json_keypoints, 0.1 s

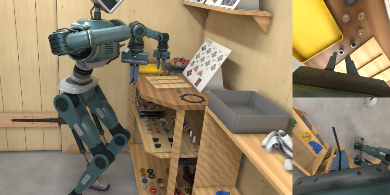R 382 -356 1027, 0 0 -100, -99 -13 0, 4. L 318 386 897, 0 0 -100, 94 -35 0, 28. Base. Camera 758 -1472 1388, -25 90 -35, 95 30 7
{"right": {"points": [381.8, -355.7, 1146.7, 393.5, -354.5, 1026.7, 369.8, -357.7, 1026.7]}, "left": {"points": [318.3, 386.2, 1016.6, 340.2, 377.8, 896.5, 295.5, 394.7, 896.7]}, "base": [0.0, 0.0, 0.000]}

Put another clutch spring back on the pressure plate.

{"right": {"points": [381.7, -355.7, 1146.8, 391.7, -354.8, 1026.8, 371.4, -357.5, 1026.8]}, "left": {"points": [318.1, 386.8, 1014.1, 340.0, 378.3, 894.1, 295.3, 395.1, 894.2]}, "base": [-0.1, 0.0, 0.000]}
